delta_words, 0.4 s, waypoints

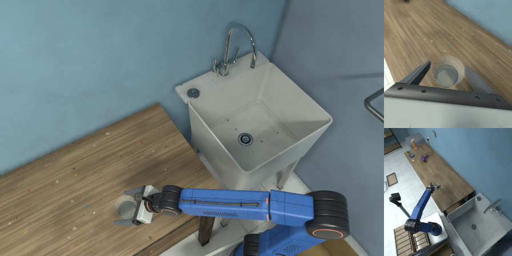R -253 1189 430, -74 66 15, 19 -1 98, 111. Camera 1511, 2 82 57, 100 -2 0

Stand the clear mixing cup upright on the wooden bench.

R right 30 up 35 near 6
